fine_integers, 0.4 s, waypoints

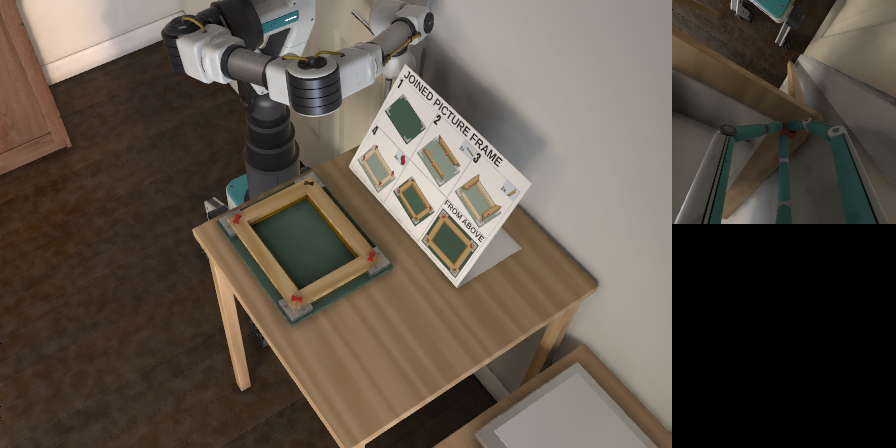R 301 248 897, 23 12 -97, -7 99 11, 5, tips 0 -8 199, 8 5 199, -8 5 199. Base. Camera 1371 -647 2322, -50 32 -81, 53 85 1
30098,24820,89743,-889,28998,1690,539,0,-819,19880,817,458,19933,-843,487,19899,0,0,0

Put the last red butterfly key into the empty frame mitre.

28631,8058,90031,-3455,27316,208,0,0,135,19524,-682,-342,19234,604,-171,19299,15,-3,1
